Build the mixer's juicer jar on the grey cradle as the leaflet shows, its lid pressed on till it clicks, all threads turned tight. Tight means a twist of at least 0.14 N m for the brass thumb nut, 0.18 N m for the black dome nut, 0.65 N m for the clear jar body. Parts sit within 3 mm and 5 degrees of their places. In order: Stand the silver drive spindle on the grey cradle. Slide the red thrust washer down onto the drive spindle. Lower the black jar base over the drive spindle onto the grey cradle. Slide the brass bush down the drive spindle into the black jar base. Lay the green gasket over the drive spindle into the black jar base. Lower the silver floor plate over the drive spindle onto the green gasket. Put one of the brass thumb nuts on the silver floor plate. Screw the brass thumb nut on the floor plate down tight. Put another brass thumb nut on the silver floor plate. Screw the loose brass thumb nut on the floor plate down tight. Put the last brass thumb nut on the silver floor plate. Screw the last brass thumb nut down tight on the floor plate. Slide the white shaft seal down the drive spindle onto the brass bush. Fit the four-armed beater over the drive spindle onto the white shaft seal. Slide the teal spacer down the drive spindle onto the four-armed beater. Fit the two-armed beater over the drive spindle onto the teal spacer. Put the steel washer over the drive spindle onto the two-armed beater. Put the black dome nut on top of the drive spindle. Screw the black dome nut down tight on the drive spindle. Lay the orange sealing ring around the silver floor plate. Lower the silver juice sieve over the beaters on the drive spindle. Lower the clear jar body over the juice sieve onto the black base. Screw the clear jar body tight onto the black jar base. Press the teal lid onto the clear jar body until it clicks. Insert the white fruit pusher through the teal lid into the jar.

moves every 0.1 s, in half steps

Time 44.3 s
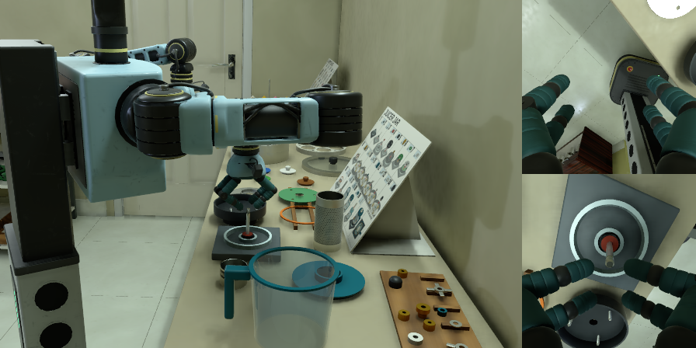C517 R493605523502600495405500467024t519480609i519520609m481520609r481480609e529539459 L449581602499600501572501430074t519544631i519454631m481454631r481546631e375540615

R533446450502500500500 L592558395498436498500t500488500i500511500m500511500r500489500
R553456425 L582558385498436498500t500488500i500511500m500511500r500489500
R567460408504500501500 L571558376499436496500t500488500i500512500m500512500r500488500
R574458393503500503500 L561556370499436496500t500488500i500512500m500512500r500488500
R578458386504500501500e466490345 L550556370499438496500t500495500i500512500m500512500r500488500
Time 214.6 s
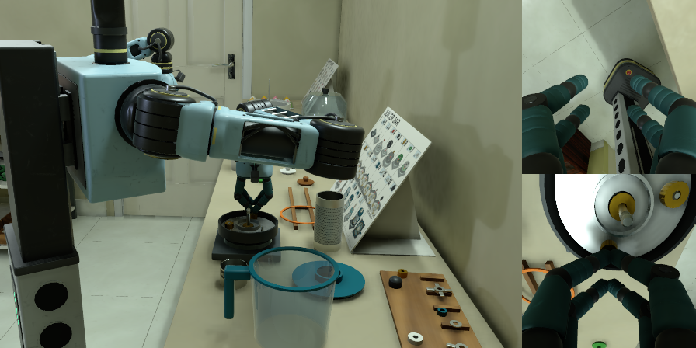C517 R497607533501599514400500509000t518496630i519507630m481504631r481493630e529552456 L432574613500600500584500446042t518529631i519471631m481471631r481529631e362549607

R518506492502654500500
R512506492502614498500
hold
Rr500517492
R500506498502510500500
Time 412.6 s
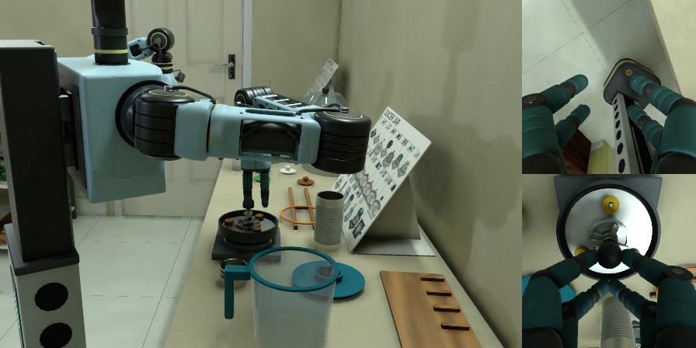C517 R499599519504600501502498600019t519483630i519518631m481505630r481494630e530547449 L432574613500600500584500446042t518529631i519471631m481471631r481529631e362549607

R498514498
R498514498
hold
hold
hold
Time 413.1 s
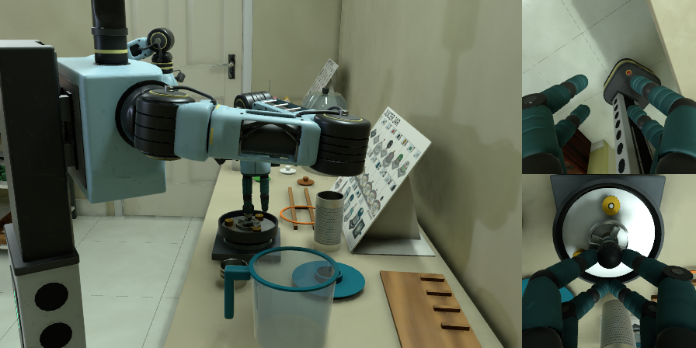C517 R499602519505600501502498600019t519483630i519518631m481505630r481494630e530548449 L432574613500600500584500446042t518529631i519471631m481471631r481529631e362549607

hold
R498500491498546500500t500509498i500486495m500488494r500512494
R495502487496594499500t500503499i500495498m500496498r500504498
R492504482498630500500t500499500i500501500m500501500r500499500
R488504479498644500500e500504498
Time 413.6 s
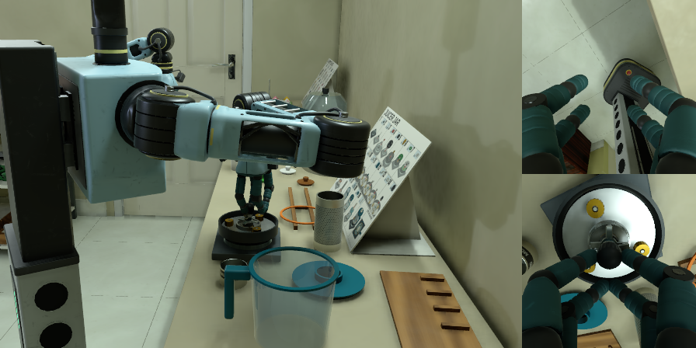C517 R498602517505600498549500587021t519482631i519519631m481507630r481493630e530549450 L432574613500600500584500446042t518529631i519471631m481471631r481529631e362549607

R486504481500648500500m500499500
R483502484500650500500i500499500r500501500
R480502490500650500500t500501500
R477500493500650500500
R476500497500650500500t500502499
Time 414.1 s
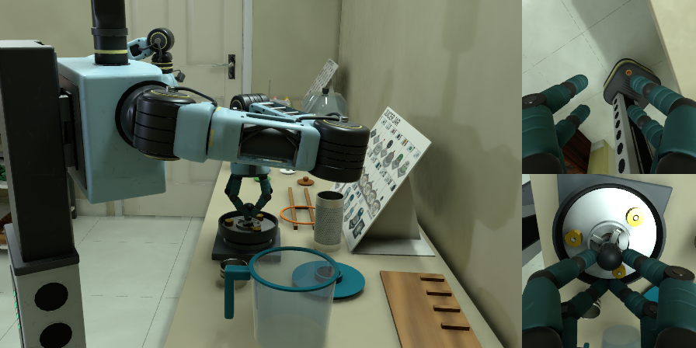C517 R495603515501600495599500512022t519481631i519520631m481507631r481492631e529551449 L432574613500600500584500446042t518529631i519471631m481471631r481529631e362549607

R477500501500650500500i500498499
R478500506500650500500
R481500510500650500500
R485500513500650500500t500502500i500497500m500499499
R488500516500650500500
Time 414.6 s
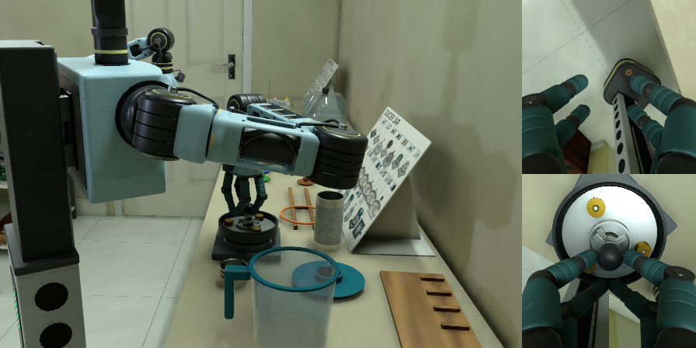C517 R490603517496600497551500414021t519482631i519520631m481507631r481492631e529554451 L432574613500600500584500446042t518529631i519471631m481471631r481529631e362549607

R492500519500650500500
R496500520500650500500
R502500519500650500500i500497499
R506502518500650500500i500496499
R511502517500652500500t500503499
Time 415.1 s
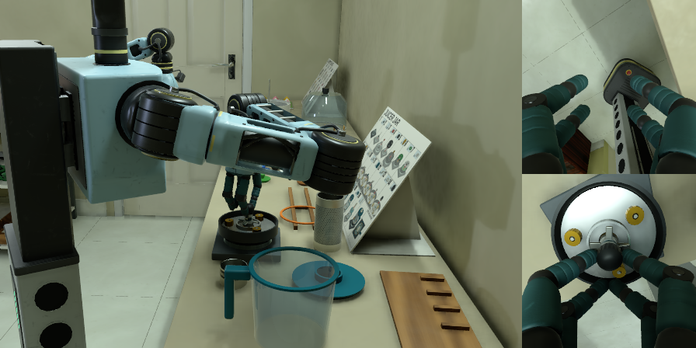C517 R490603521495600501460499408021t519482631i519519631m481507630r481492631e528556453 L432574613500600500584500446042t518529631i519471631m481471631r481529631e362549607

R514500513500650498500
R516500510500650498500
R519500506502650498500i500496499
R520500502502650500500
R521500498502650500500
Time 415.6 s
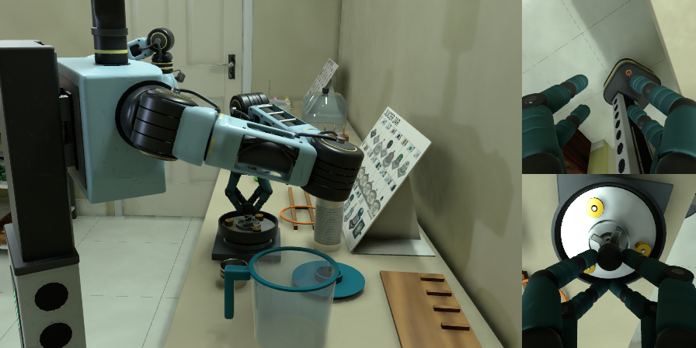C517 R494603523500600505401500490021t519482631i519519631m481507630r481492631e528559453 L432574613500600500584500446042t518529631i519471631m481471631r481529631e362549607

R520502492500650500500
R519502490500642500500
R512502490500604500500i500495498
hold
R503500497500524500500
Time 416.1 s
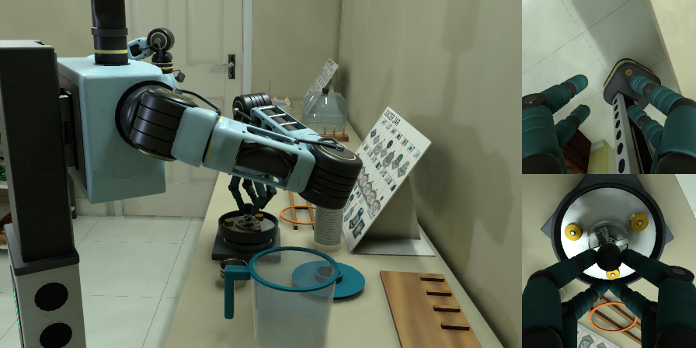C517 R497603522503600503427500569020t518482631i519519630m481507630r481492631e527562452 L432574613500600500584500446042t518529631i519471631m481471631r481529631e362549607

hold
hold
hold
R498494498t501494499i500505500m500514500r500486500
R498490498500492498500t501492499i500506500m500515500
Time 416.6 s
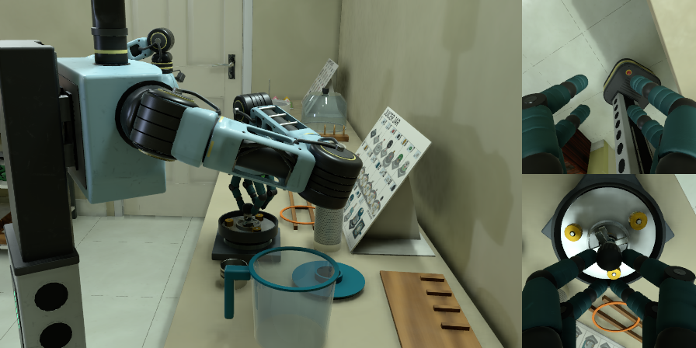C517 R497603522503600503429500570022t519481630i519520630m481509630r481491631e527562452 L432574613500600500584500446042t518529631i519471631m481471631r481529631e362549607

R493490503500450498500t500491500i500508500m500514501r500487500
R487494505500404500500t500498501i500503500r500493500e505480505
R480496506500368500500t499502501i500499500
R477498501500350500500i500498501
R476498497502344500500m500501500
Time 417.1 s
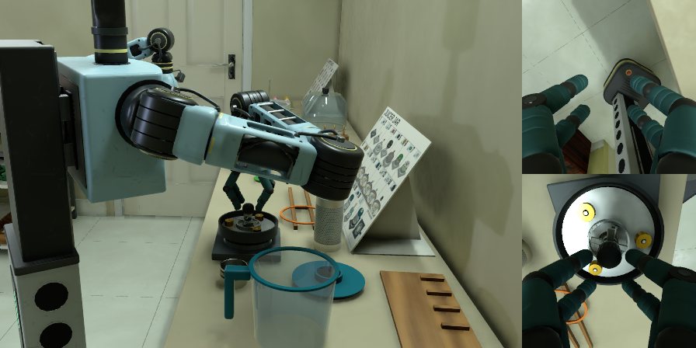C517 R494602523501600505400500504031t518477631i519524631m481522631r481477631e528559453 L432574613500600500584500446042t518529631i519471631m481471631r481529631e362549607

R477500493500342500500
R478500489500342500500i500499500
R481500484500344500500
R484498480500344502500
R489498477500344502500
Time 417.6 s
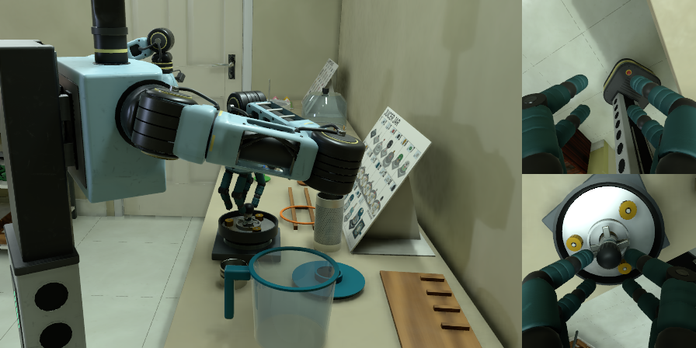C517 R491602521496600503442500419030t518477631i519523631m481523631r481477631e528556453 L432574613500600500584500446042t518529631i519471631m481471631r481529631e362549607

R493498476500342500500
R497500475500342500500
R503500476500342500500
R507500477500342500500
R513500478500342500500
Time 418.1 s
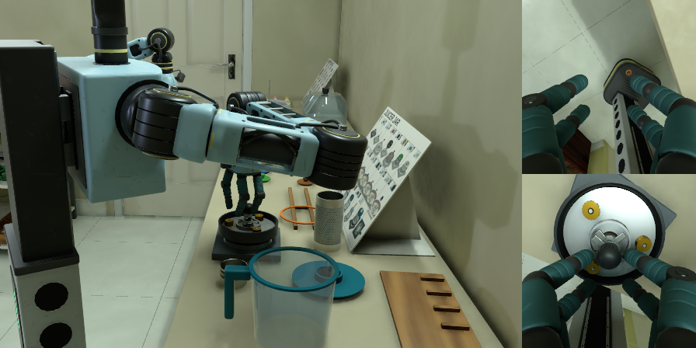C517 R490602517496600497556500417030t518477631i519523631m481523631r481477631e529554451 L432574613500600500584500446042t518529631i519471631m481471631r481529631e362549607

R516500481500342500500
R519498486500342500500
R521498490500342500500
R522498494500342500500
R523500499500344500500
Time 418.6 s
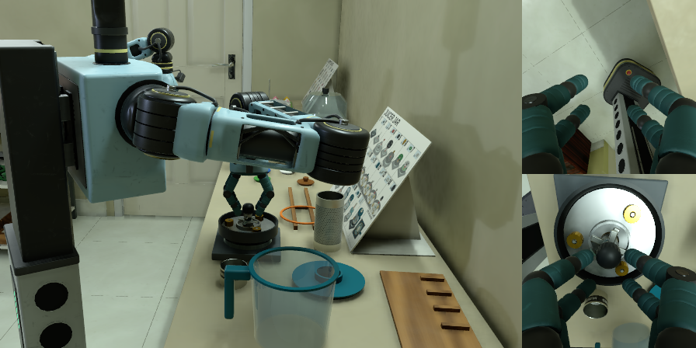C517 R495602515501600495599500513030t518477631i519523631m481523631r481477631e529551449 L432574613500600500584500446042t518529631i519471631m481471631r481529631e362549607

R522500505500344500500
R520500510500342500500
R515498515500342500500
R511498517500342500500m500499500
R506498520500342500500t500504499i500493498m500493498r500506498
